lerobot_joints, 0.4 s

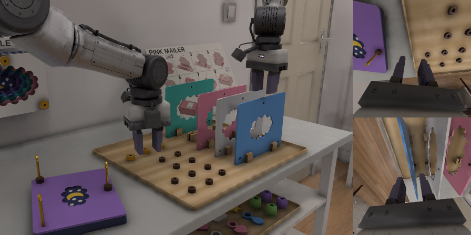R joints -19 49 -103 116 -30 -74 31, -166 -214 202, 0 0 -100, 98 -21 0, 34. L joints -9 31 -88 102 -8 -70 59, -21 105 102, 0 0 -100, -53 -85 0, 32. Torso joints 688. Base. Camera -508 675 400, 55 -78 -29, -81 -58 0
{"right_j1.pos": -18.9, "right_j2.pos": 48.8, "right_j3.pos": -102.9, "right_j4.pos": 116.1, "right_j5.pos": -29.8, "right_j6.pos": -73.7, "right_j7.pos": 30.9, "right_grip.pos": 36, "left_j1.pos": -9.2, "left_j2.pos": 31.1, "left_j3.pos": -87.5, "left_j4.pos": 101.6, "left_j5.pos": -8.3, "left_j6.pos": -70.4, "left_j7.pos": 58.6, "left_grip.pos": 34, "t1.pos": 688.4, "forward.pos": 0.0, "left.pos": 0.0, "turn_left.pos": 0.0}

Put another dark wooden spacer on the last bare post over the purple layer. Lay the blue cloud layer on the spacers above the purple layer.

{"right_j1.pos": -18.9, "right_j2.pos": 48.7, "right_j3.pos": -102.8, "right_j4.pos": 115.9, "right_j5.pos": -29.8, "right_j6.pos": -73.6, "right_j7.pos": 30.9, "right_grip.pos": 36, "left_j1.pos": -12.3, "left_j2.pos": 22.1, "left_j3.pos": -88.4, "left_j4.pos": 86.4, "left_j5.pos": -12.8, "left_j6.pos": -64.6, "left_j7.pos": 62.0, "left_grip.pos": 34, "t1.pos": 689.4, "forward.pos": 0.0, "left.pos": -0.1, "turn_left.pos": 0.0}
